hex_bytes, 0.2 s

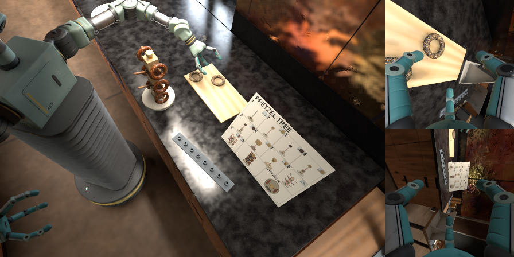R -480 721 113, 80 31 51, 50 -81 -30, 112, tips 0 -64 147, 56 32 147, -56 31 147. L 102 846 892, 65 68 -34, 74 -66 11, 112, tips 0 64 146, 56 -32 146, -55 -32 147. Base. Camera 1888, 1 87 50, 100 -1 0

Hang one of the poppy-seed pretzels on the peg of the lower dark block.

80080080080080080036780080080080080080080080080086082D9647577E1A6335A800800800800800800800800800800800800
